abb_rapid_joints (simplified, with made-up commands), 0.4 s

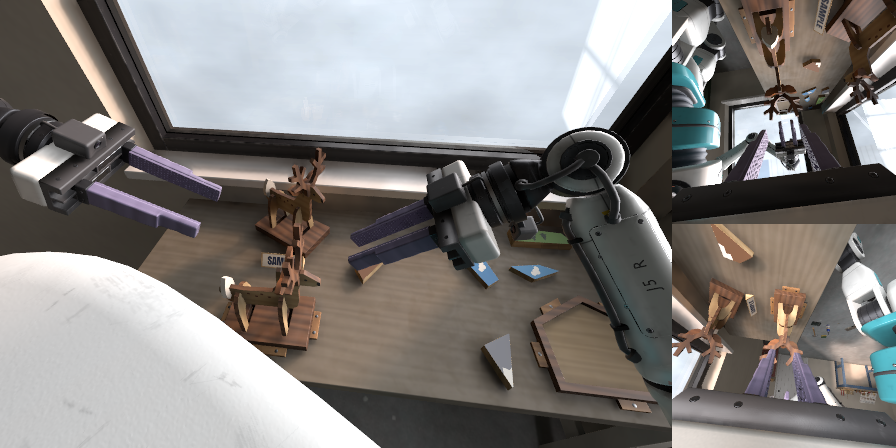R joints 57 1 -47 86 -91 89 133, 367 164 271, -38 69 -62, -88 -48 0, 32. L joints -34 43 74 122 128 -100 -50, 261 356 330, 42 -78 -47, 88 48 1, 60. Torso joints 369. Base. Head 35 46. Camera 136 46 589, 57 40 -72, 57 -82 0
T_ROB_R: MoveAbsJ [56.7,0.9,-47.0,86.3,-90.5,89.2,132.9], v10, fine, tool0;
T_ROB_R: g_MoveTo 32.3;
T_ROB_L: MoveAbsJ [-34.4,43.1,73.9,121.9,128.1,-100.1,-50.1], v10, fine, tool0;
T_ROB_L: g_MoveTo 59.6;
Set_torso [369.0];
Set_base [0.0,0.0,0.0];
Set_head [35.0,46.0];

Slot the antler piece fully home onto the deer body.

Stop;
